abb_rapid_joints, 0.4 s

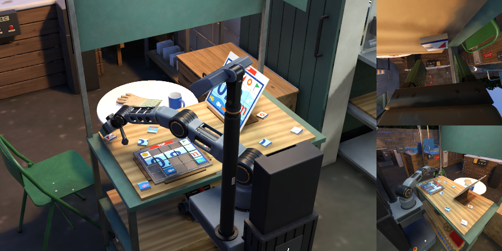R joints -26 68 42 -10 27 -167, 748 323 70, 64 23 -73, -34 94 -1, 62. Torso joints 493. Base. Camera -1122 898 1419, 72 -39 -57, -48 -88 -1
MoveAbsJ [-26.3,68.2,42.0,-10.1,27.5,-166.6], vmax, fine, tool0;
g_MoveTo 62.0;
Set_torso [492.7];
Set_base [0.0,0.0,0.0];

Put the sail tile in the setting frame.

MoveAbsJ [-26.3,69.0,42.4,-10.8,25.5,-165.9], vmax, fine, tool0;
Set_base [0.1,0.0,0.0];
